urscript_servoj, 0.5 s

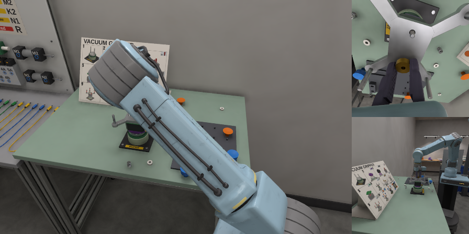R joints -1 53 -53 86 24 75 52, 565 -281 138, 0 -1 -100, 71 -71 1, 22. Torso joints 561. Base. Camera 149 261 651, 35 -70 -62, -89 -46 2
servoj([-0.0171, 0.9247, -0.9303, 1.5086, 0.4251, 1.3073, 0.9100])
rq_move(177)
set_torso([0.561])
set_base([0.000, 0.000, 0.0000])

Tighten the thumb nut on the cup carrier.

servoj([-0.1187, 1.0709, -1.2206, 1.5425, 0.5932, 1.5169, 1.7192])
rq_move(214)
set_base([0.000, 0.000, 0.0001])
